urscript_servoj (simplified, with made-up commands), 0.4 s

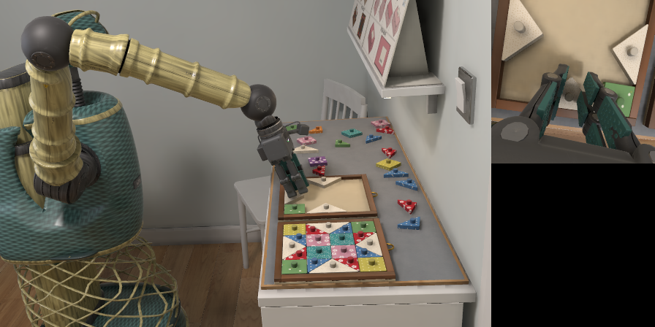R joints 160 29 13 106 -46 -45 28, 759 -321 50, 34 0 -94, -1 -100 0, 25. Torso joints 349. Base. Camera 904 -1588 629, -19 91 -37, 98 17 -9
servoj([2.7922, 0.4978, 0.2313, 1.8528, -0.7943, -0.7848, 0.4945])
rq_move(199)
set_torso([0.349])
set_base([0.000, 0.000, 0.0000])

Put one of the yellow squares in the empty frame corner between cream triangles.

servoj([2.8229, 0.4490, 0.2630, 1.8426, -0.7587, -0.8303, 0.5574])
